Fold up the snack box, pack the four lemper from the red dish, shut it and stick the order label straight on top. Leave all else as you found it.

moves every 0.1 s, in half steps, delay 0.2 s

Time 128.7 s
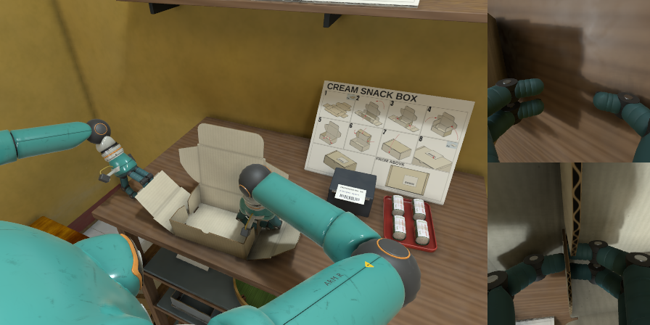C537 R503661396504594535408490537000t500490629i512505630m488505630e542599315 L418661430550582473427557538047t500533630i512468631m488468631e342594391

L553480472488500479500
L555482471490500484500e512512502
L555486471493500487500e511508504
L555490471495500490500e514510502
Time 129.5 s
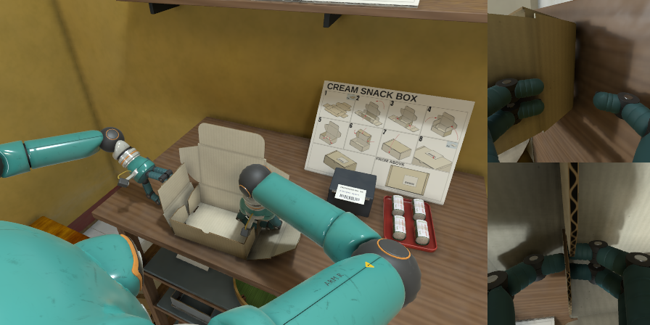C537 R503661396504594535408490537000t500490629i512505630m488505630e543599315 L441653417568563463444578529047t500533630i512468631m488468631e346602390

L548506475505500506500
L544506474512498516500
L542506473518496524500e527460521
L533506481519494525500i500498501m500495504e524456522
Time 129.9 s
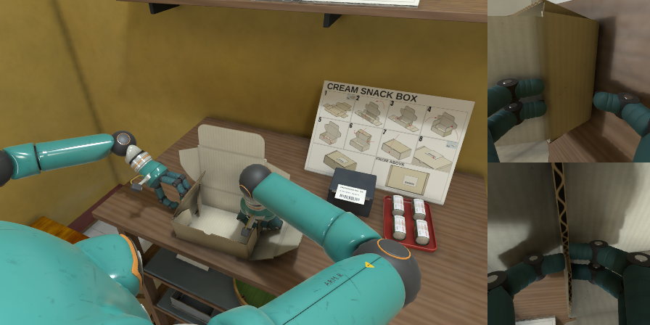C537 R504661396504594535408490537000t500489629i512505630m488504630e543599314 L450654413568564463443577529045t500533630i512469630m488471629e350603391

L526506485514496521500i500496502m500492505
L518508489508498513500i500494504m500490506
Li500492505m500487507
Li500491506m500485508
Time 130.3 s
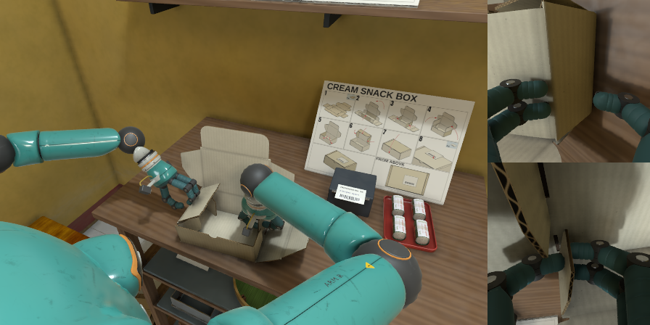C537 R505661396505594534408491538000t500488630i512506631m488503630e543599314 L455653410558577475431563535041t500533630i512473627m488476626e353595394

Li500490507m500484509
Li500493504m500489505
Li500497502m500502499
Li500500501m500507497
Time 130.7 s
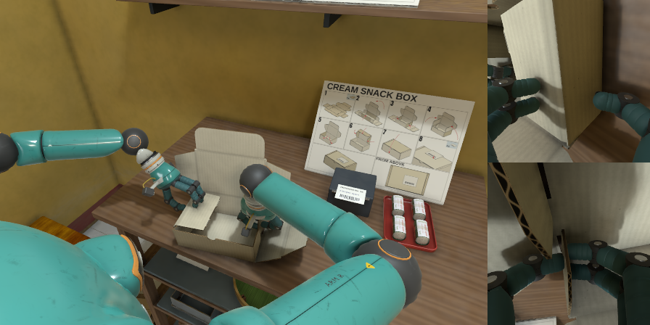C537 R504661396504594535408490538000t500489629i512504629m488504630e543599315 L457654409557578475431562536053t500533630i512464632m488461634e355595395

Li500502500m500508497
Li500504499m500506497
Ri500487490 Li500504499m500505498
Li500505498m500505498
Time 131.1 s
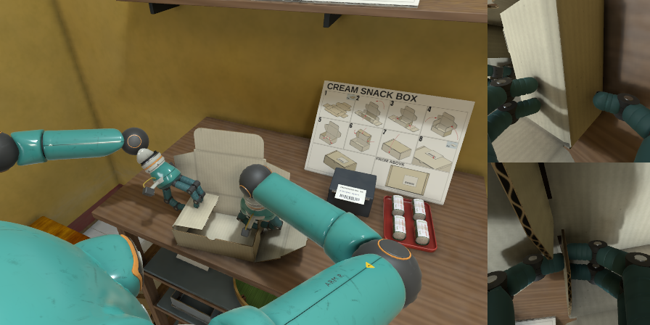C537 R504661396504594535408490537000t500489630i512504629m488504630e543599315 L457654409557578475430562536052t500533630i512463633m488465632e355595395

Li500505498
hold
Li500504499
Li500504499
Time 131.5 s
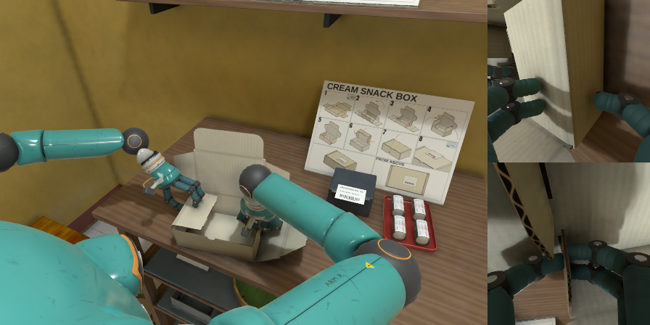C537 R504661396504594535408490537000t500489630i512504629m488504630e543599314 L457654409557578475430562536048t500533630i512466631m488468630e355595395

hold
Lm500501501
Lt500499500
Lt500496500i500501500m500499501
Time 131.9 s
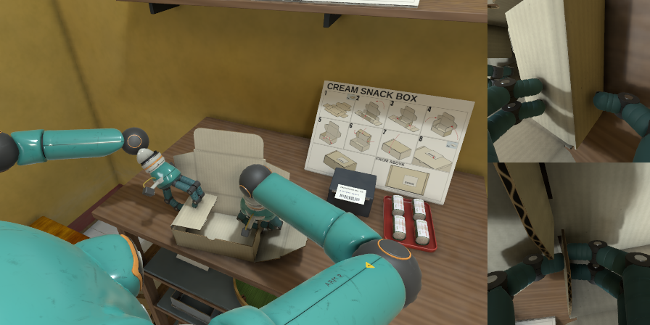C537 R504661396504594535408490537000t500489630i512504629m488504630e543599314 L457654409557578475430562536047t500533630i512467631m488469630e355595395

L497506501501498503500
L497506497503496505500t500495500
L498506493503496505500t500497499i500503499m500502500
L499506491503496505500t500497498i500504499m500503499
